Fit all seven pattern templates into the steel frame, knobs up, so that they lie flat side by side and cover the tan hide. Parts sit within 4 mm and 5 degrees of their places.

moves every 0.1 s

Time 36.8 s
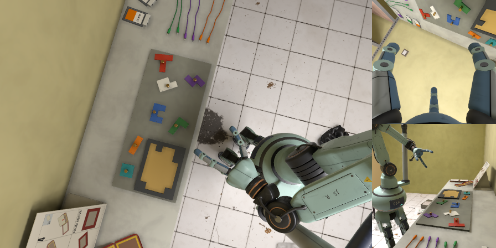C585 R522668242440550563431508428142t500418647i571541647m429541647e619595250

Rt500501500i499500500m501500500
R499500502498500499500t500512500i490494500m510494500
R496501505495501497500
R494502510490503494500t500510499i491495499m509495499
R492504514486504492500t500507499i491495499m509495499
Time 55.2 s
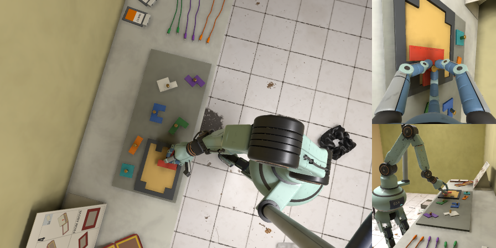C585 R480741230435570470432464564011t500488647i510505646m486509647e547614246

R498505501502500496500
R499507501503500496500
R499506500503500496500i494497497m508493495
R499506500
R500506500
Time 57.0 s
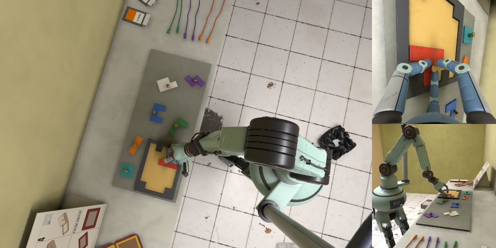C585 R480745230440575473430466563019t500484647i514508647m483512647e545615245

Rt500492500i504502500m499499500
Rt500495500
hold
Rt500499501
R500499500t500500501
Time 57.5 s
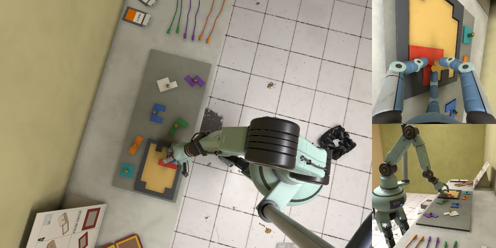C585 R480745230440575473430466563027t500477646i518510647m482511647e545615245

R500494500
R499487500t500502500
R494480502
R488477505499499501500
R476480510498498503500t500501500
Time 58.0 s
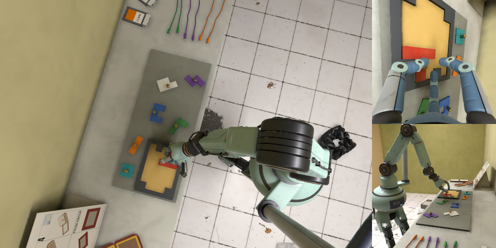C585 R477737231439574472430466562026t500479646i518510647m482511647e550610245

R464487515498497504500
R457494517497496504500
R455499518497495505500
R455503518497495505500
R456507517497496505500
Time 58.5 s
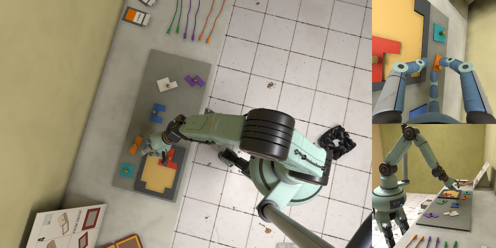C585 R455734240436568464427464558025t500480646i518510647m482511647e542619251

R462511514498497505500
R470513512498497504500
R480511508
R489508505499499502500
R495504502
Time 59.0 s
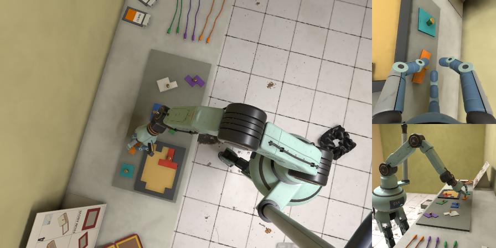C585 R441740246435563458427462556025t500480646i518510647m482511647e533632256

hold
hold
hold
hold
R500504500
R500508500
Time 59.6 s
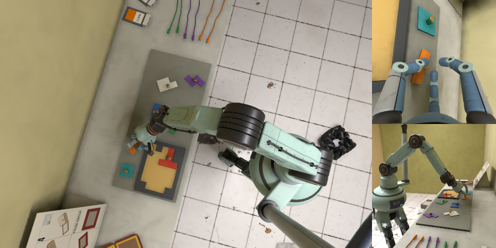C585 R440741246434563458427461556025t500480646i518510647m482511647e532632256

R500511500
R500512500
R500510500
R500508500t500505500i495497500m504497500
R500506500
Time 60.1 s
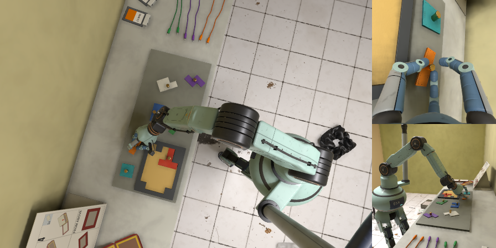C585 R440746246434563458427461556024t500481647i517510647m483510647e530636257

R500504500t500505500i495497500m505497500
Rt500505500i495497500m505497500
Rt500499500i495497500m501500500
Rt500499500i495497500
Rt500502499i497499498m504497498
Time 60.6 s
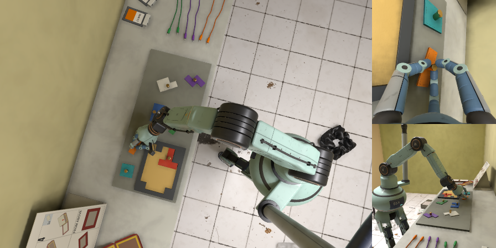C585 R440747246434563458427461556012t500485647i511506647m487508647e530637257

Rt500507498i494497496m508495496
R500501500i494497496m509494496
Rt500505498i495497497m506496497
Rm506495497
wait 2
R500494500
R500486500500501500500
R501478497500502500500
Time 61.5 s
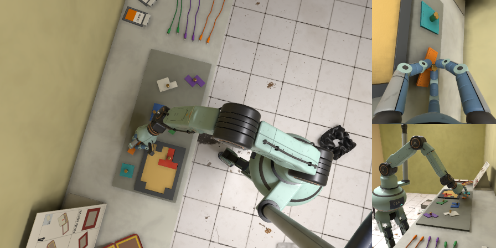C585 R440743246434563459428461557012t500486647i510506647m487508647e531635257

R504473493500504500500
R507475485500510500500
R510480476500517500500t500505498
R513489472500519500500m506494497
R514496471499520500500
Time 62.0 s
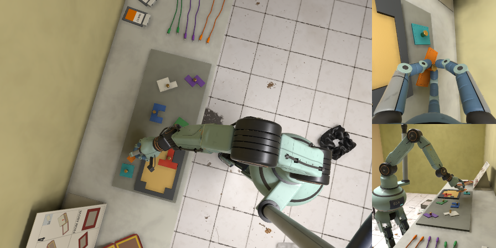C585 R445733235425562477445461573012t500486647i510506646m487508647e538621246

R514500471499521500500t500506497i494497497
R514501471499521499500m507494496
R514501470499522500500
R514501469500524500500
R515501468500525500500i495496497m508494496
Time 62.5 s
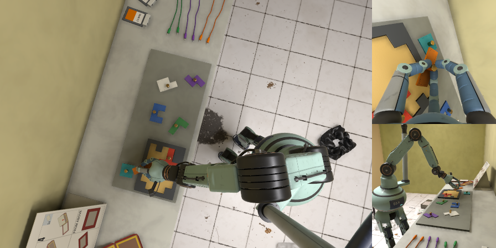C585 R452733220422562509479461590011t500486646i510506646m487508647e540617228

R515500466500525500500
R515501466500526500500
R515501466499526500500i494497497
R515503467499525499500
R513507472500522499500
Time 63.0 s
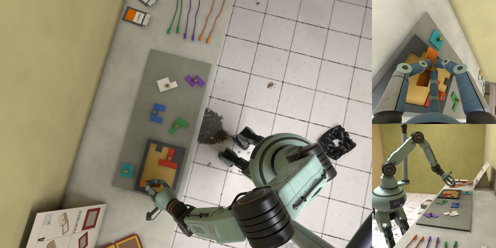C585 R460734203435563543521461590011t500486647i510505646m487508647e540620205

R511512478500517500500
R507515485500511500500
R503515492500506500500
R501513497
R500508500
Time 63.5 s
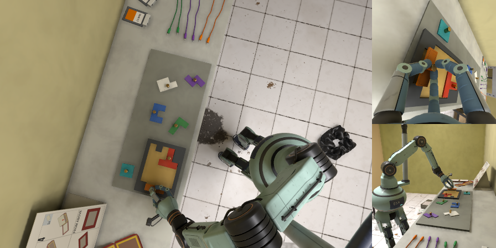C585 R463741197442562552534461585011t500486647i510505646m487508647e537629195

R500503501
hold
R500500500
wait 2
R499501500499501497500
R499502500499502495500i495497497m508493495
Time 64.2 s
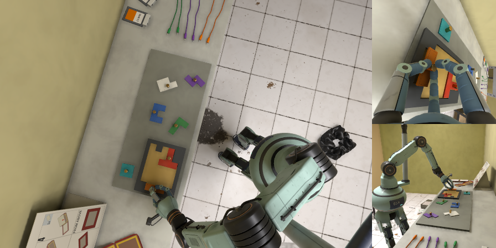C585 R463742197443564552534461585011t500486647i510505646m487508647e536629195

R499503501499501494500
R498503500499501494500
R499504500
R500505500500500499500
R500504500
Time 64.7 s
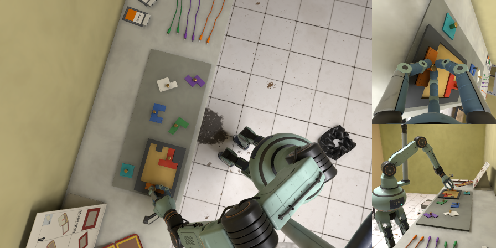C585 R462744197449568552533459585011t500486647i510505646m487507647e535630196

R499502500
hold
R498500501t500507497i496497498m507493496
R499501500500500501500
R500502500500500503500
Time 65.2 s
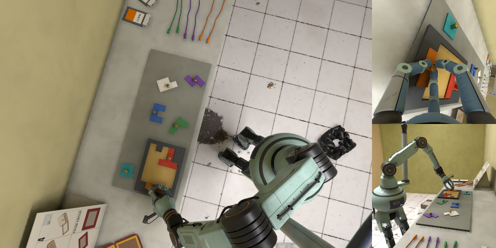C585 R462745197449568552533459585011t500486647i510505646m487507647e535631196

R500502500501500504500
R500502499501500503500
R500502498
hold
hold
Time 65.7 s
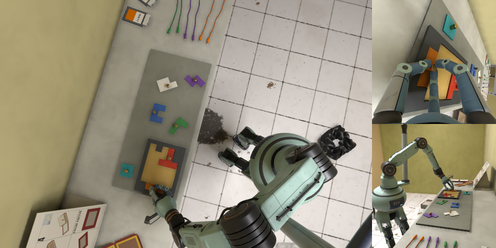C585 R462745197446565553534460585011t500486647i511506646m487508647e534632194

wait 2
Rt500503499i498499499m504496498
R500500500t500499500i499500500m500499500
R499499500t500498500i502501500m498501500
Rt500496500i504502500m496502500
R499499500t500494500i507504500m495503500
Rt500496500m496502499
R500499501t500497500m498501499
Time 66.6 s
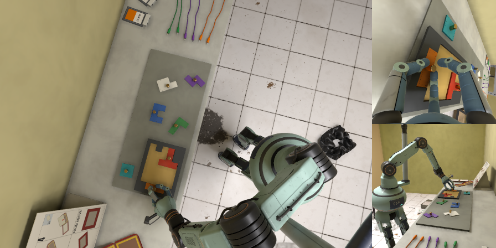C585 R462745197446565553534460585023t500480647i516509647m482511647e535632194

Rm500500499
R500500500
hold
R500499500
R500494500
R500487501
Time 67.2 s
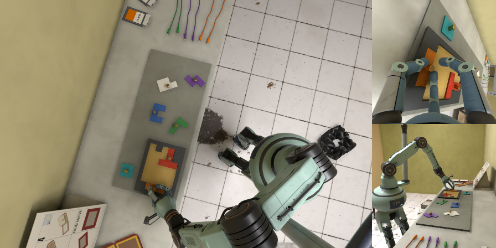C585 R462743197446565553534460585026t500479646i518510647m482511646e535631195

R502480505
R505476512
R509480524501501501500
R512487536501502501500
R514494543500502501500
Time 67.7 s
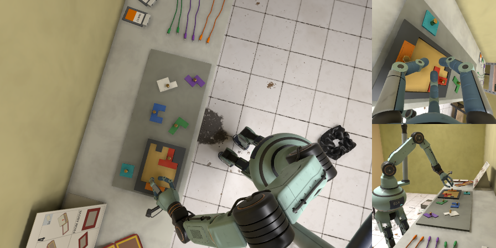C585 R466733209446565554536460584026t500479647i518510647m482511646e540621203

R516498545500502501500
R517500548501502501500
R516500547501502501500
R516501546501502502500
R517501547501502502500
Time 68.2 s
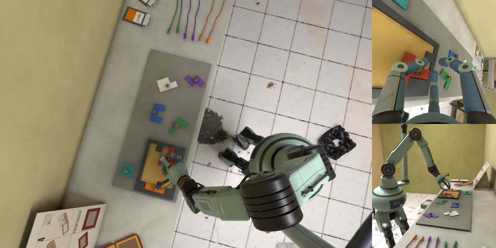C585 R476733235446563556540461583026t500479647i518510647m482511646e543615216

R516500547501502501500
R516500546501502501500
R516504546501502501500
R516508545501502501500
R514511539
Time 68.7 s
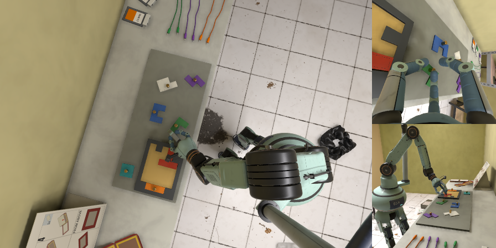C585 R486735260446561558543461581026t500479647i518510647m482511646e544613230

R511513531501501501500
R507512521
R504508511501501500500
R502504505
hold
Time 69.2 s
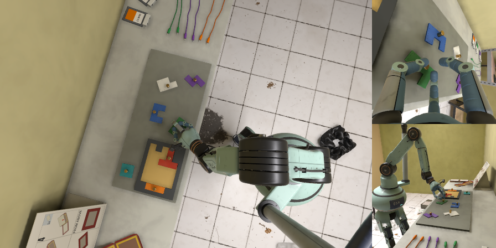C585 R489740268446560559544460580026t500479647i518510647m482511646e541617236

hold
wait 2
R500503500
R499507501
R499511501
R500513500
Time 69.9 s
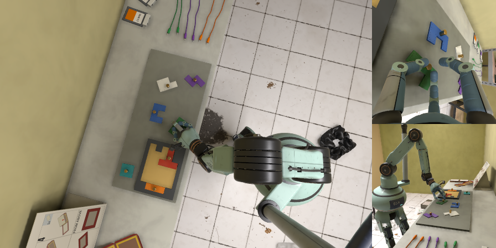C585 R488743268446560559544460580026t500479647i518510647m482511646e538619236

R500510500
R500507500t500505500i495498500m504498500
R500505500
R500504500t500505500i495498500m504498500
R500503500t500505500i495497500m504497500
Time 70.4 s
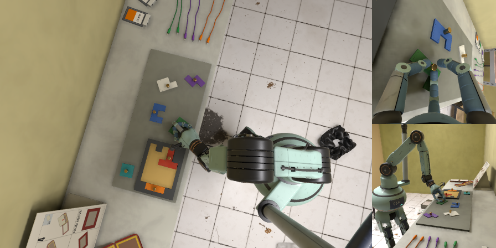C585 R488747268446560559544460580016t500484647i513508647m486509646e535623236

Rt500505500i495497500m504498500
R500500500t500499500i495497500m499500500
Rt500502499i497498498m503498499
Rt500506497i493496495m507495496
Ri494497496
Rt500504498i496497497m505496497
Rt500504498
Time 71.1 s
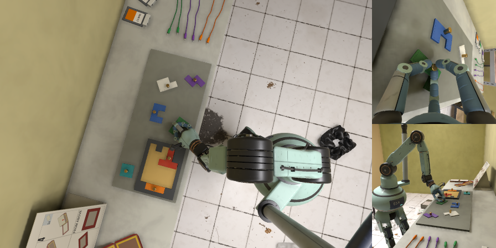C585 R488747268446560559544460580012t500486647i511506647m487508646e535623236

hold
Ri495497498
R500499500
R500494500
R500486500
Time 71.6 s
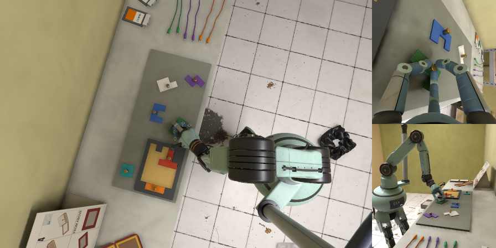C585 R488745268446560559544460580012t500486646i511506647m487508646e536622236

R499478497500498500500
R498474494500494500500
R495476488500488500500t500505498
R491481482500482500500i495497497m506495497
R489490477500477500500t500506498i494497497
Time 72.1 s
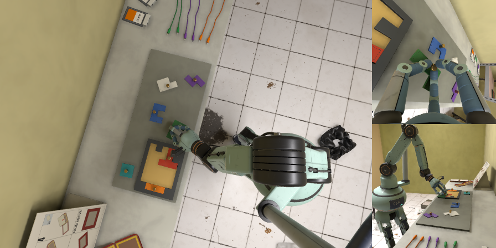C585 R485733261435560546526460588012t500486647i510506647m487508646e547612237

R488497475500475500500
R488500474500474500500t500506497
R487500474500474500500m507495496
R487500474500474500500
R487500474500473501500
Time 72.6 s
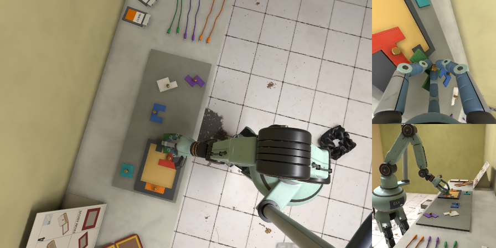C585 R477733246421560511482460590011t500486646i510506647m487508646e549611240

R487501474499473500500
R486501474499474500500
R486500474500474500500
R486500474500473500500
R486500473500473500500
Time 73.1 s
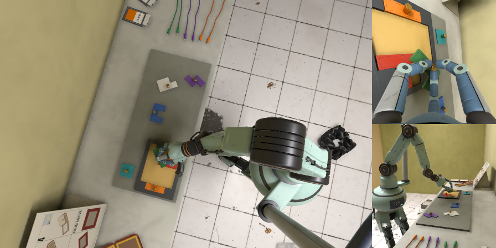C585 R470733230425560472441460570011t500486646i510506647m487508646e547613245

R486501474500474500500
R485500474500474500500
R485500473499474500500i495496497
R485501473499473500500
R485502474500475500500
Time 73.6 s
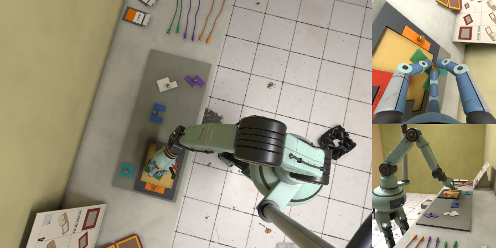C585 R462733214448560439415460534011t500486646i510506646m487508646e540619246

R487506477500478500500
R490510481500482500500
R494514487500487500500
R497515492500492500500
R498512497
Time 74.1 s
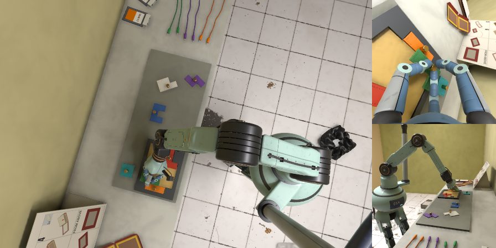C585 R459740207465560428409460511011t500486646i510506646m487508646e531630245

R499509499
R500505500
hold
hold
Ri496496497
hold
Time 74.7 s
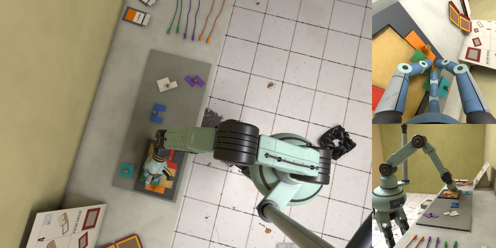C585 R459741206465560428409460511011t500486646i510506646m487508646e530632246

hold
R500502500501500500500
R500504499502499500500
R500505499502499500500
R500505499
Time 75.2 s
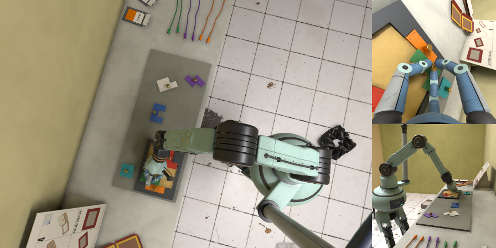C585 R459743206466562429409460510011t500486646i510506646m487508646e529632245

R500505499501500500500
R500505500
R500504500t499506497i496497498m507494496
R500503500
R499501499
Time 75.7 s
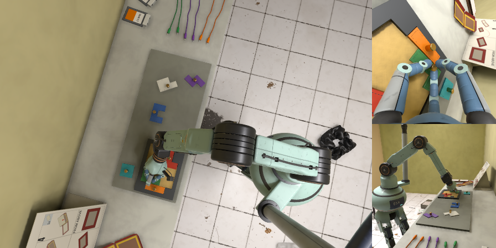C585 R459745206466562430409460509011t500486646i511506646m487508646e528634245

R498500498
R498500499
R500501500
Rt499505498i497498499m506495497
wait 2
R500500500t500503499i498499499m503497498
Rt500500499i500500499m500499500
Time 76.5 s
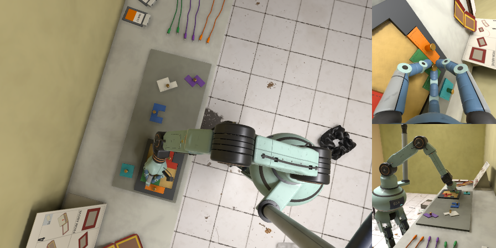C585 R458745206466562430409460509012t500486646i511506647m487508646e528634245

R499499500t500498500i502501500m498501500
R499499499t500496500i504502500m496502500
R500499499t500496500i504502500m496502500
R500499499
R500499500t500498500i502501500m499500500
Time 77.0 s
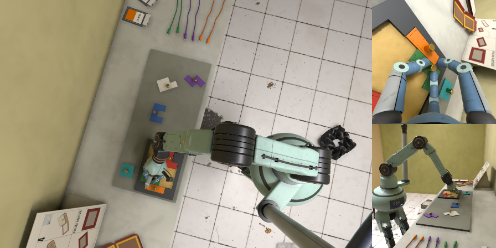C585 R458745205466562430409460509022t500481646i515509647m482510647e528634245

Ri502501500
Ri502502500
Ri502501500m500501500
R500499500t500499500
R500493500
R499487500
R495480501500503500500
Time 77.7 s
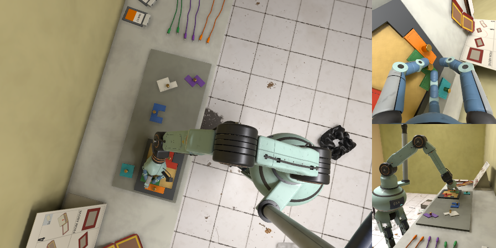C585 R458742206466562430409460509025t500479646i517510647m482511647e529632244

R490477504500507500500
R479480508500513500500
R469487512500518500500
R463497514499522499500
R461506515499524499500
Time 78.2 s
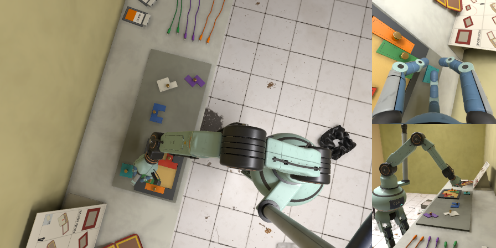C585 R444734211449563441414461533025t500479646i518510647m482511647e532628243

R465512513500522500500
R472513510500517500500
R482512507500512500500
R490508505500507500500
R496504502
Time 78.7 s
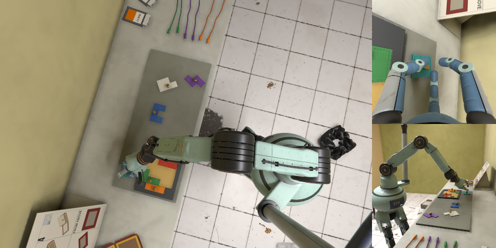C585 R431740217435563457426462556025t500479646i518510647m482511647e527633240

hold
hold
hold
hold
R499504500500501500500
R499508500
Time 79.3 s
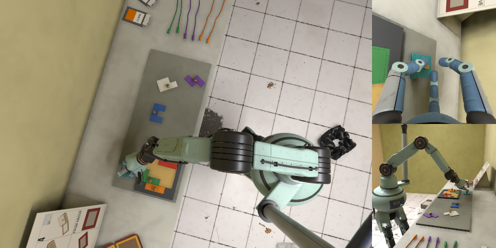C585 R430741217434563458427462557025t500479646i518510647m482511647e527634240

R499511500
R499513500
R500511500
R500508500t500504500i496498500m504497500
R500506500
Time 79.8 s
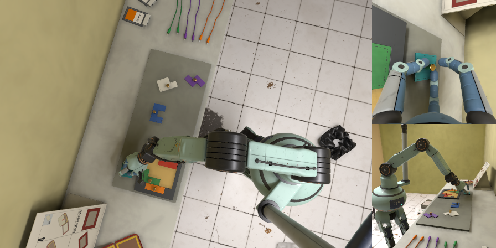C585 R430747217434563458427462557021t500481646i516509647m484510647e525638240

R500504500t500504500i496498500m504497500
R500502500t500504500i495497500m505497500
Rt500499500m505497500
Ri495497500m501500500
Ri495497500m500500499
Rt500501500i498499499m504497498
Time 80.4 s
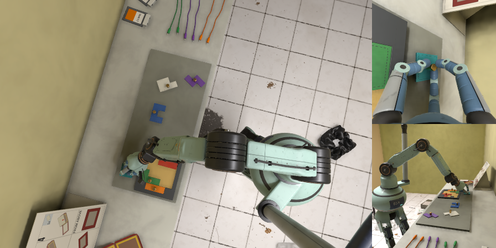C585 R430747217434563458427462557013t500483646i511506647m487508648e524639240

Rt500505499i494497496m509494496
Rt500506498i493497495
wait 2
R500494500t500504498
R501486500i494496496
R503477501
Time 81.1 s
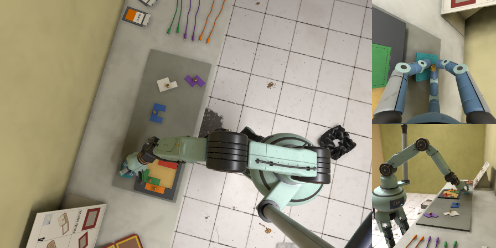C585 R430744217434563458427462557011t500484646i510505646m488507647e525637240

R508473502
R519474506500501500500t500505498i495498498
R530480509500502500500
R539489512500502500500
R542498513500502500500
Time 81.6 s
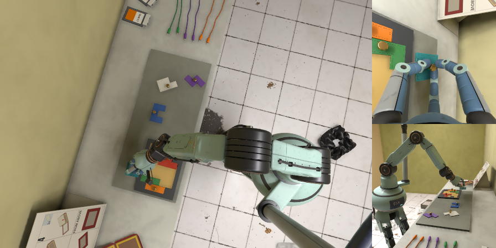C585 R443733220433563460429461559011t500484646i510505646m488507647e536623242

R538506512500502500500
R532511510500502499500
R522515507m507494496
R513516504
R506513502
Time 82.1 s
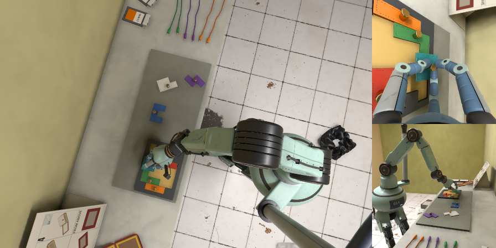C585 R458739225432563462430462561011t500484646i510505646m488507647e538621245

R502509501i495498498m506495497
R500505500t500504498i497499498m505495497
hold
Rm505495497
hold
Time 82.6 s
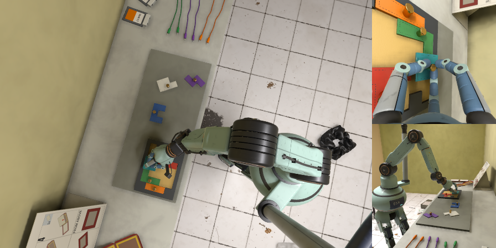C585 R458741225432563462430462560012t500484646i510505646m488507647e537622246

hold
R501503499502501501500
R501506499504502501500
R501507499503502501500
R501505499
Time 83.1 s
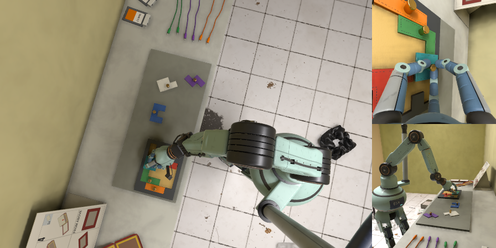C585 R459744225431564466432458560012t500484646i510505646m488507647e536623244

R501503500
R501502500
R502502500
R503501499500500499500
R501500500500500498500
